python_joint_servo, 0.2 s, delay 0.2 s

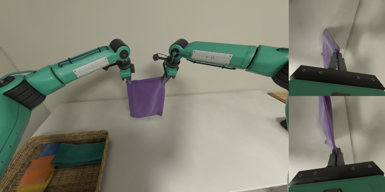R joints 115 37 -107 89 -81 69 -39, 710 -179 344, 36 14 -92, 93 -1 36, 3. L joints 97 20 -80 82 79 -88 -28, 709 31 346, 37 -11 -92, 93 2 37, 5. Torso joints 639. Base. Head -5 36. Camera 145 -9 645, 80 -7 -59, -9 -100 0
right.servo_j([2.015, 0.644, -1.863, 1.555, -1.420, 1.213, -0.688])
right.gripper.move(0.003)
left.servo_j([1.701, 0.350, -1.389, 1.438, 1.379, -1.529, -0.493])
left.gripper.move(0.005)
torso.move(0.639)
base.move(0.000, 0.000, 0.000)
head.move(-0.088, 0.629)

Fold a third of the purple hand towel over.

right.servo_j([2.006, 0.710, -1.903, 1.723, -1.534, 1.132, -0.563])
right.gripper.move(0.000)
left.servo_j([1.665, 0.407, -1.421, 1.605, 1.315, -1.489, -0.377])
left.gripper.move(0.000)
head.move(-0.086, 0.630)
